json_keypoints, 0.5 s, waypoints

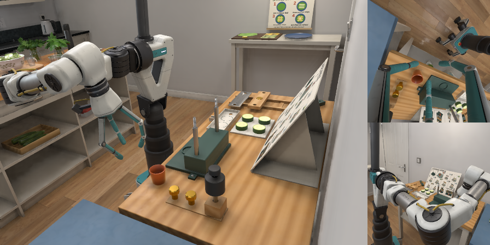R 406 -446 110, 2 24 -97, -24 94 23, 64, tips 0 -38 199, 33 19 199, -33 19 199. Base. Camera 1045 -836 539, -63 63 -44, 73 68 -8
{"arm": {"points": [404.1, -475.2, 226.0, 416.4, -485.4, 99.9, 396.0, -406.7, 119.2], "thumb": [0.0, -38.4, 199.3], "index": [32.8, 19.2, 199.2], "middle": [-33.0, 19.3, 199.0]}, "base": [0.0, 0.0, 0.000]}

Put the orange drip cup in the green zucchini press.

{"arm": {"points": [492.6, -416.1, 203.1, 514.4, -451.8, 83.0, 469.7, -380.6, 83.2], "thumb": [0.0, -39.1, 199.5], "index": [33.2, 19.5, 199.0], "middle": [-33.2, 19.5, 199.1]}, "base": [0.1, -0.1, 0.000]}
